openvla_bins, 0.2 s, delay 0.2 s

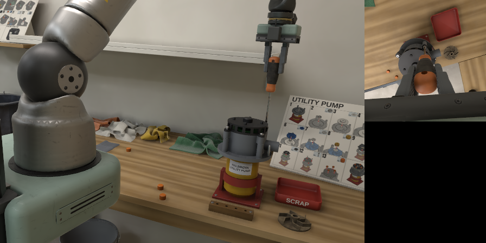R 263 -152 888, -6 97 25, 83 18 -53, 31. Base. Camera 448, 7 -97 -25

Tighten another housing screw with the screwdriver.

129 128 127 122 216 150 50 128 128 128
